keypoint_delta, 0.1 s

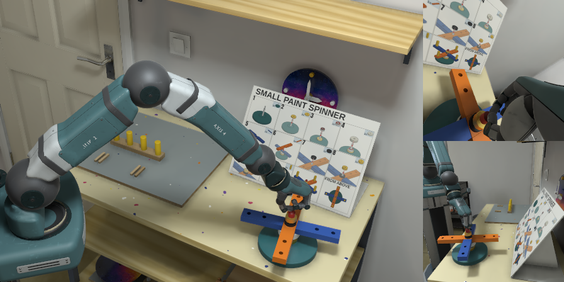R 239 1001 1098, 0 100 0, 97 0 24, 0, tips 18 40 106, 19 51 108, 7 44 73. Camera 1135, 1 57 82, 100 -2 0

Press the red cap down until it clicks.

R500506500496501499504501501t501502499i501497499m500500498
